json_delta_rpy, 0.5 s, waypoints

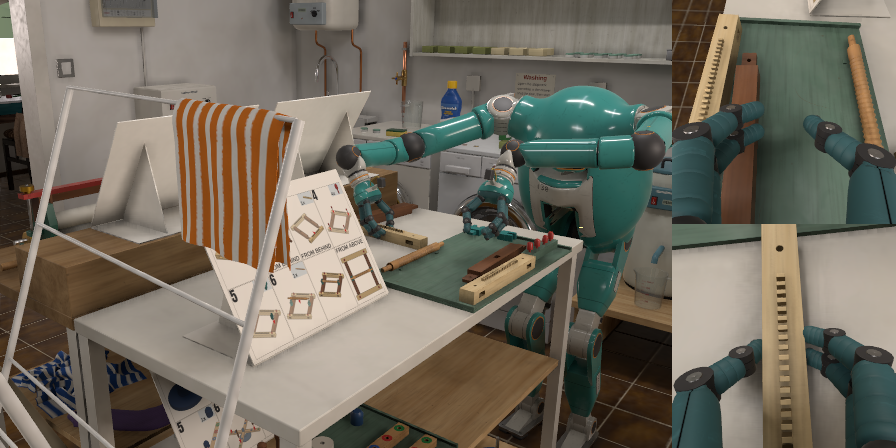R 626 -283 24, 3 60 -80, 100 -4 1, 30, tips 0 -24 145, 12 23 146, -12 23 146. L 656 24 96, 72 0 -70, 0 -100 0, 35, tips 0 27 146, 12 -26 147, -12 -26 147. Base. Camera 2057 804 577, -72 -64 -29, -66 75 0

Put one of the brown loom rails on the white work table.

{"right": {"position": {"x": -5.6, "y": -0.3, "z": 0.0}, "rotation": {"roll": 0.0, "pitch": 0.0, "yaw": 2.8}, "grip": 0.12, "thumb": {"thumb_x": 0.0, "thumb_y": 30.3, "thumb_z": -13.3}, "index": {"index_x": 0.0, "index_y": -24.8, "index_z": -9.9}, "middle": {"middle_x": 0.0, "middle_y": -24.9, "middle_z": -9.9}}, "left": {"position": {"x": 19.5, "y": 53.8, "z": -23.8}, "rotation": {"roll": 0.2, "pitch": -0.3, "yaw": 3.6}, "grip": 0.29, "thumb": {"thumb_x": 0.0, "thumb_y": 0.1, "thumb_z": 0.1}, "index": {"index_x": 0.0, "index_y": -0.5, "index_z": 0.5}, "middle": {"middle_x": 0.0, "middle_y": -0.5, "middle_z": 0.3}}, "base": {"forward": -0.1, "left": 0.1, "turn_left": 0.0}}
